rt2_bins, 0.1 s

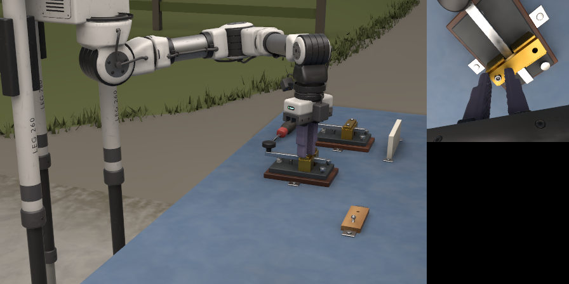R 715 85 921, 0 0 -100, 33 94 0, 18. Base. Camera 1183 -1183 1375, -46 83 -31, 87 49 0

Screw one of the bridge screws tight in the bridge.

0 128 128 131 128 128 128 212 128 128 128
